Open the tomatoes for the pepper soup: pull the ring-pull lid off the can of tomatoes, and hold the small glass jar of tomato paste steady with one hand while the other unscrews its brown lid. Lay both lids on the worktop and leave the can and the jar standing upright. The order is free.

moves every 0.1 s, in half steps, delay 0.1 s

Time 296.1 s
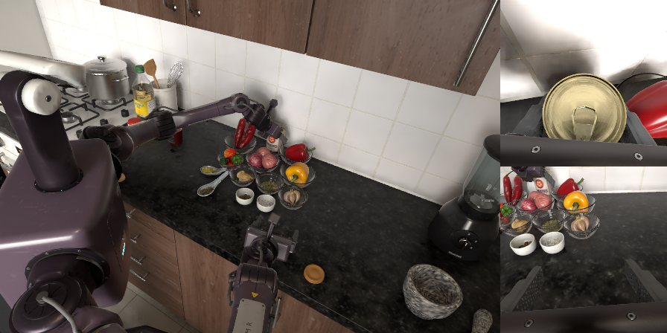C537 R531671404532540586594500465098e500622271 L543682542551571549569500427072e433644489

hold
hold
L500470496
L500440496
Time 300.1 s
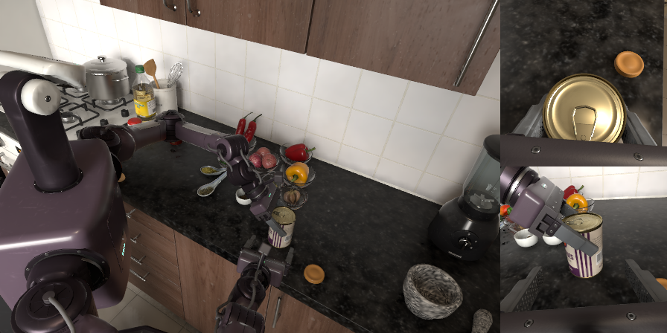C537 R528677393534529589594500465098e492629261 L541683416567571477467500406072e442643485

R495498501
R493498503
hold
hold
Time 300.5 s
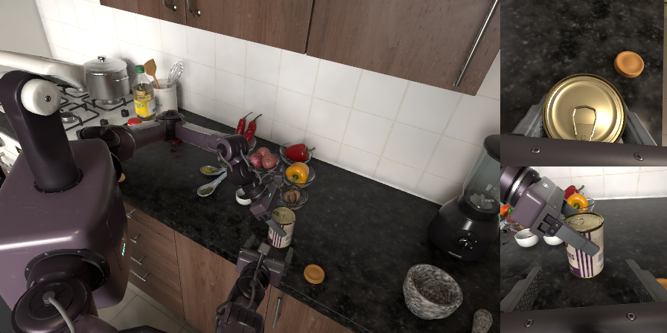C537 R527677394534529589594500465098e492629261 L541683416567571477467500406072e442643485

hold
L498502499500500500520
hold
hold
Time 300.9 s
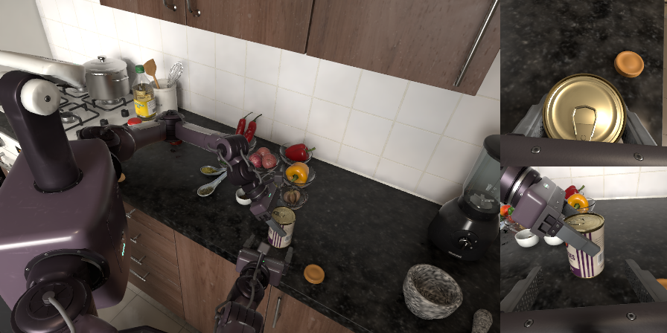C537 R527677394534529589594500465098e493629261 L541683416567571477467500406072e442643485

hold
hold
hold
L497486501
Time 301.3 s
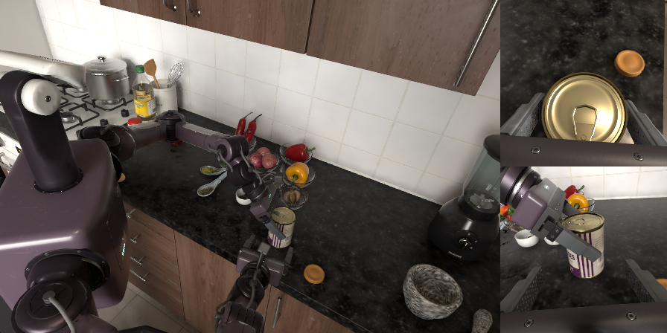C537 R527677394534529589594500465098e493629262 L541683416566571477467500406092e442643485

L495462501
L490440501
L487424502502500504500
L487432502506502510460
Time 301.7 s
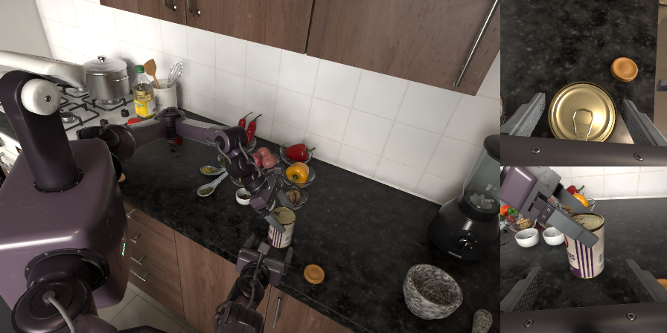C537 R527677394534529589594500465098e493629261 L539674416566571477467500406092e443640486

L490460501508502521460e550450479
R501502505501500498497 L492488502511500532460e555440475
R509508524503500499500 L492496502513500533500e556436468
R516516544503500499500e535516547 L488498500514502534500e552432464
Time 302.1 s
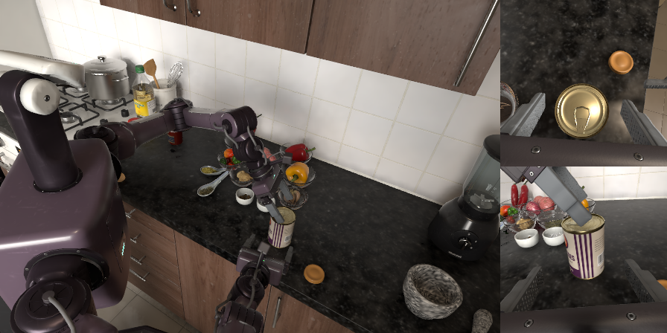C537 R527677395534529590594500465098e493629262 L538667417552583481466500406089e452630482

R521522562504500498500e544520563 L487496502514502534460e545418459
R524520568507500497500e541524571 L487492502513502533464e533398457
R523524567507500497500e533532569 L485496505513502533500e530402446
R521518559507500497500e525530564 L486494503514500534500e530410434
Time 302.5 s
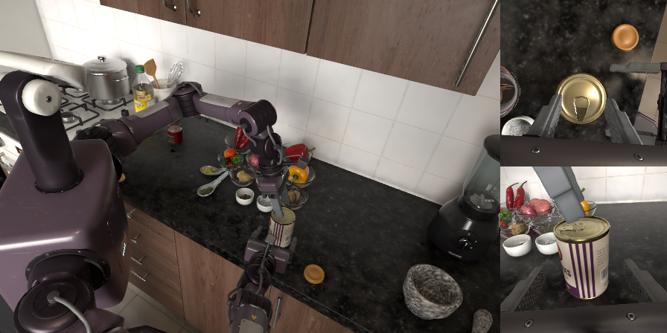C537 R533683409534525591594500465095e501633274 L536667417529595489464500407052e461611474

R517514550509500496500e518530555 L486494501514500534500e529418424
R515512541509500496500 L487496502512502531500e528434421
R511510532507500497500 L492502502509502524500e523458434
R506506525 L493506503505500515500
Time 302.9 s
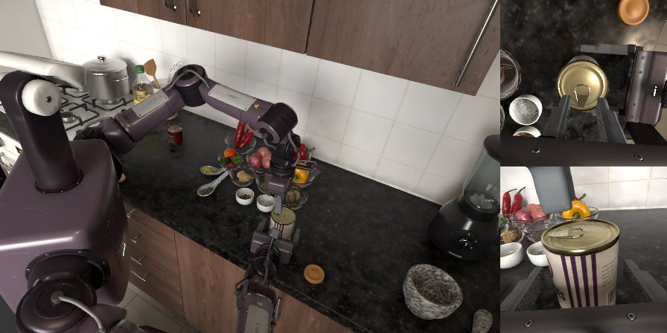C537 R537686419534519592594500465095e505640286 L533666418505600498463500407030e466593459

R500502512503502499500 L495504501503500507500
hold
R496498500500500500500
R498500499500500500460
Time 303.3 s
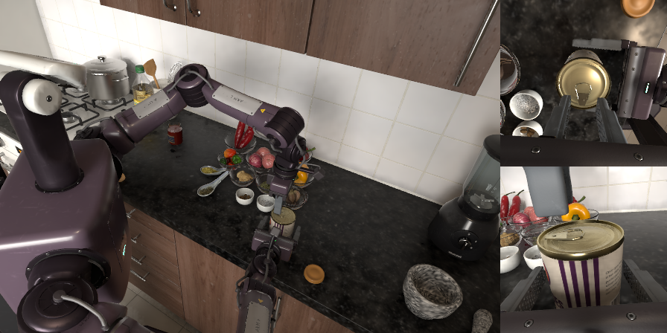C537 R538687422535517592593500465095e506642290 L533667418500600500463500407030e469591454

R498500499500500500460
R498498499500500500460
R498498499500500500460
R497498501500500500460
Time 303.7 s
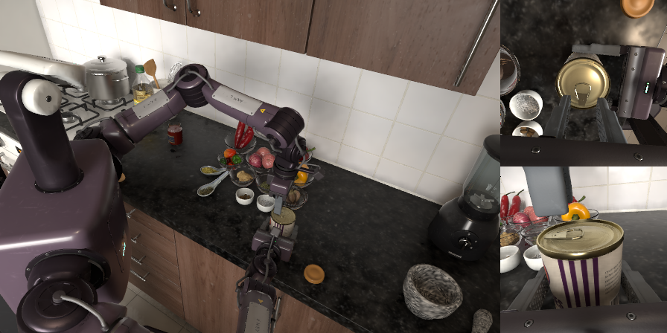C537 R538687422535517592593500464072e506642290 L533667418500600500463500407030e469591454

R496498500500500500490
R496498500500500500490
R497498501500500500490
hold
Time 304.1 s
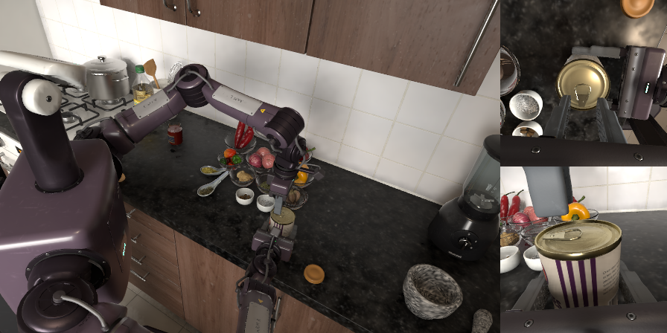C537 R538687422535517592593500464072e506642290 L533667418500600500463500407030e469591454

hold
hold
hold
hold
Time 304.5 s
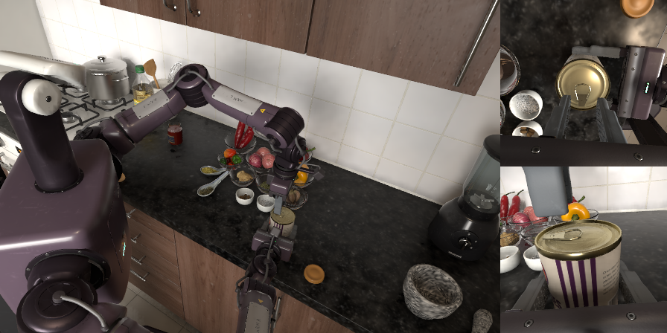C537 R538687422535517592593500464072e506642290 L533667418500600500463500407030e469591454

hold
L495500501
L493500503
hold
hold
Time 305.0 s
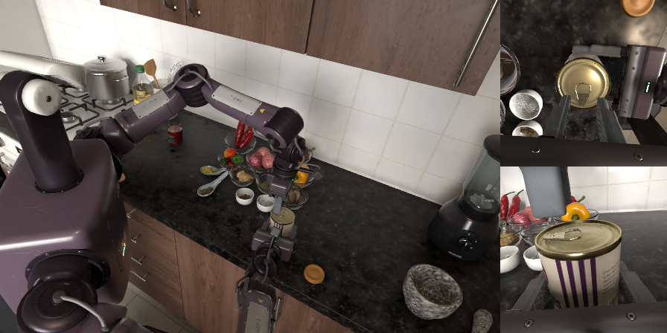C537 R538687422535517592593500464072e506642290 L533667418500600500463500407030e468591455

hold
L497518501500496500500e502498492
L497536501500494500500e502498492
L497534501500496500500e504502493
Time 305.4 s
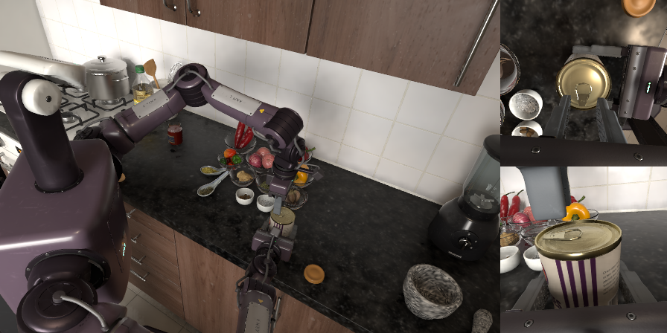C537 R538687422535517592593500464072e506642290 L533669418500600500464500407030e468591454

L497522501e505504496
L496512500e505502496
hold
L496508500500500500470
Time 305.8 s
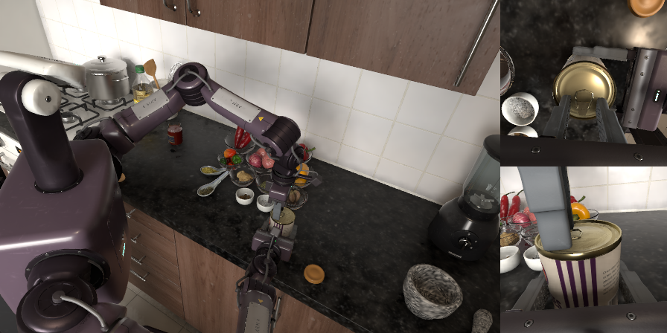C537 R538687422535517592593500464072e506642290 L533673419500600500466500406030e468590454

hold
hold
hold
hold
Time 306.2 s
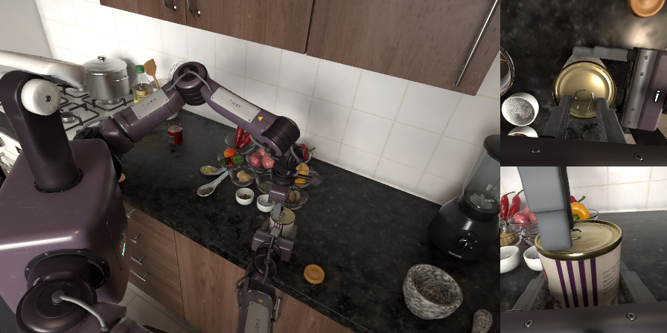C537 R538687422535517592593500464072e506642290 L533673419501600500466500406030e468590454

hold
hold
hold
hold
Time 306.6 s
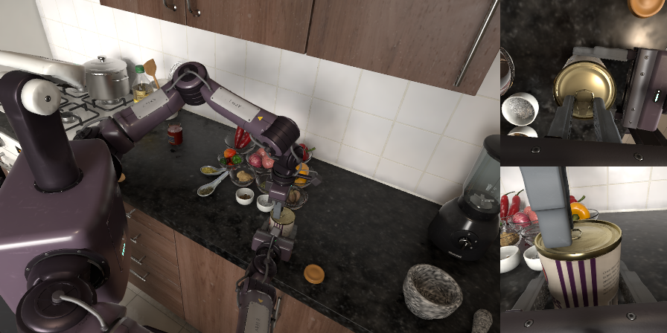C537 R538687422535517592593500464072e506642290 L533673419501600500466500406023e468590454

hold
L496508500496500488500e485502526
L496508500490500473500e462506559
L497506501488500465500e452514572
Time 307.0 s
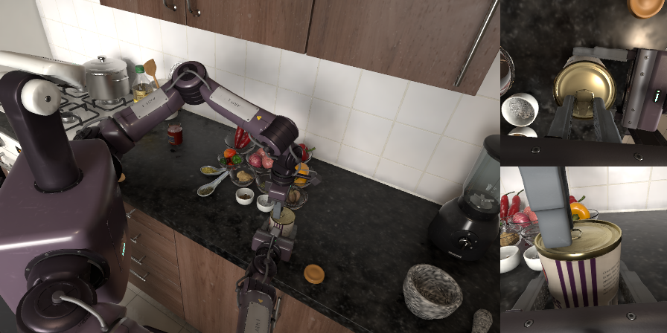C537 R538687422535517592593500464072e506642290 L533673419504600499466500406023e466590457

L497506501487500464500
L497506501487500464500
L497506501487500464500
L497506501488500465500
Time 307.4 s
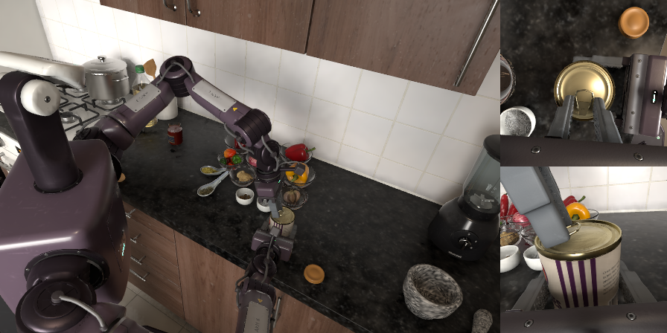C537 R538687422535517592593499464072e506642290 L532672419530595489466500406023e455593472

L496506500488500465500
L496506500488500465500
L496506500489502468500
L496506500489502468500
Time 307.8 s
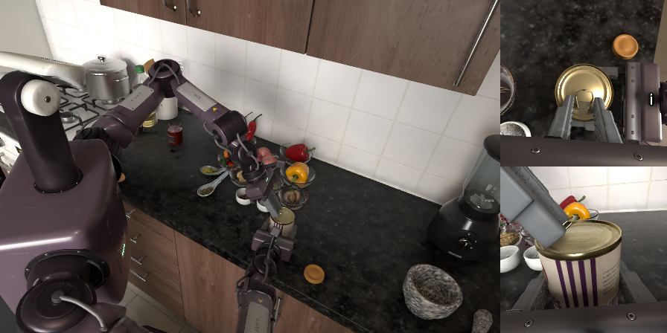C537 R538687422535517592594500465072e506642290 L532672419554582481467500406023e443600484

L494506499489500468500
L494506499489500468500
L494508499489502468500
L494508499489502468500
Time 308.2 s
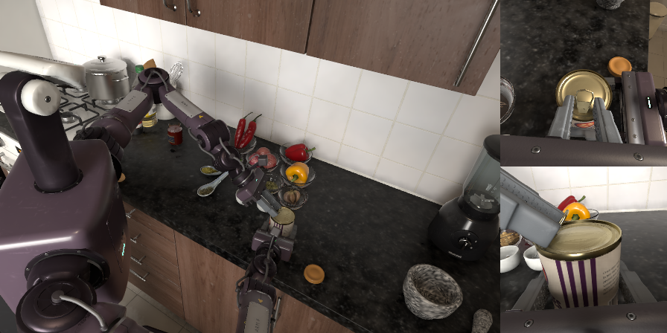C537 R538687422535517592594500465072e506642289 L532671419573563474467500406023e431610491

L492508498489502468500e465538512
L494508499491502469500e478534506
L494508499491500472510e489536503
L494508499496500484506e495526504
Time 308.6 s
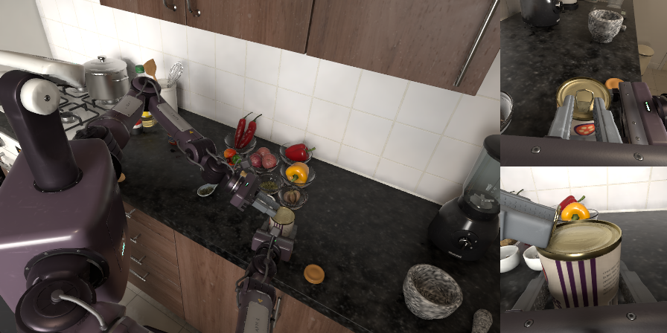C537 R538687422535517592593500464072e506642290 L532671419587538469466500406023e421620494

hold
hold
R498500499500500500500
hold
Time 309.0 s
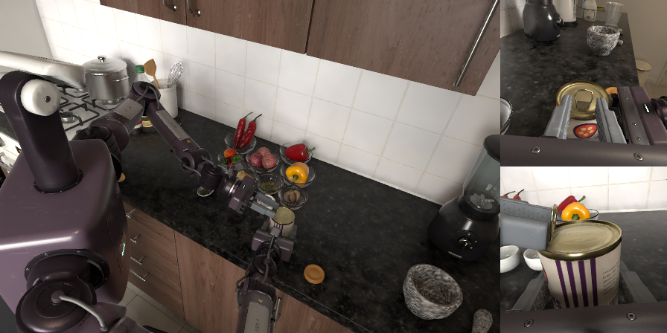C537 R538687422535517592594500465072e506642290 L531671419590529468467500406033e420623495

L497508501501500505500
L498506499506500517500
L498502499512502531500
L498502499515500537500
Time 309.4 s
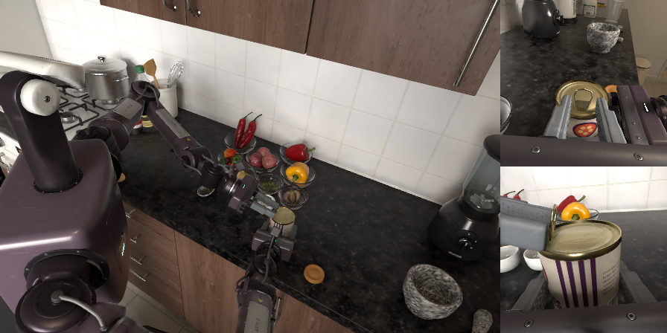C537 R538687422535517592594500465072e506642290 L531671419588534468466500406029e420622495

L499504502513498536500
L499504502513500536500
L497504501513500536500
L497504501514500534500
